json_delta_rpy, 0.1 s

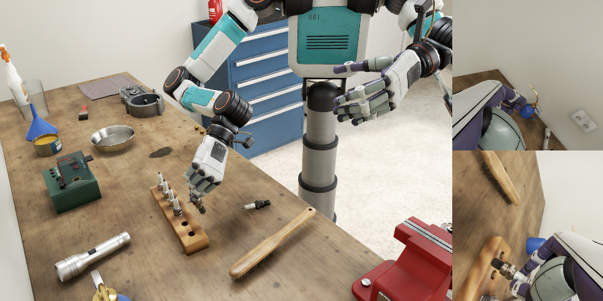R 534 -286 106, 23 -65 -73, 93 36 -2, 0, tips 24 35 122, 21 55 121, 6 30 89, -8 25 78, -18 28 74. L 519 19 368, -6 -97 -24, -98 2 19, 93, tips 15 10 122, 21 -103 119, 4 -105 123, -13 -106 119, -28 -102 98. Camera 1174 -21 621, -83 -23 -51, -22 97 -7

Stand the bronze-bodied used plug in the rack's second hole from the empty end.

{"right": {"position": {"x": 6.7, "y": -9.3, "z": -2.3}, "rotation": {"roll": -2.8, "pitch": -0.9, "yaw": -0.5}}, "left": {"position": {"x": -0.3, "y": -0.6, "z": 0.0}}}
